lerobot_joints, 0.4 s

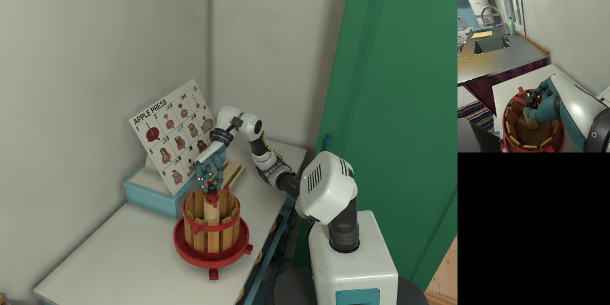R joints 68 63 124 117 -94 51, 421 -214 1088, -26 57 -78, 91 42 1, 11, tips 17 29 124, 16 67 125, 6 45 63, -10 41 56, -21 38 55. Torso joints 164. Base. Camera 337 575 1727, 4 -84 -55, -100 -7 3
{"j1.pos": 68.4, "j2.pos": 63.3, "j3.pos": 124.4, "j4.pos": 117.0, "j5.pos": -93.5, "j6.pos": 50.9, "grip.pos": 12, "thumb_x.pos": 17.0, "thumb_y.pos": 29.4, "thumb_z.pos": 124.4, "index_x.pos": 15.9, "index_y.pos": 67.0, "index_z.pos": 124.9, "middle_x.pos": 6.4, "middle_y.pos": 44.6, "middle_z.pos": 62.8, "ring_x.pos": -10.3, "ring_y.pos": 41.5, "ring_z.pos": 56.5, "little_x.pos": -21.2, "little_y.pos": 37.7, "little_z.pos": 55.3, "t1.pos": 164.0, "forward.pos": 0.0, "left.pos": 0.0, "turn_left.pos": 0.0}

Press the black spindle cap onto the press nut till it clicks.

{"j1.pos": 70.3, "j2.pos": 61.7, "j3.pos": 123.8, "j4.pos": 116.7, "j5.pos": -95.5, "j6.pos": 52.2, "grip.pos": 32, "thumb_x.pos": 16.0, "thumb_y.pos": 14.3, "thumb_z.pos": 124.4, "index_x.pos": 15.9, "index_y.pos": 78.5, "index_z.pos": 124.9, "middle_x.pos": 6.4, "middle_y.pos": 43.3, "middle_z.pos": 72.6, "ring_x.pos": -10.3, "ring_y.pos": 40.5, "ring_z.pos": 62.4, "little_x.pos": -20.2, "little_y.pos": 38.2, "little_z.pos": 57.8, "t1.pos": 164.1, "forward.pos": -0.2, "left.pos": 0.1, "turn_left.pos": 0.0}
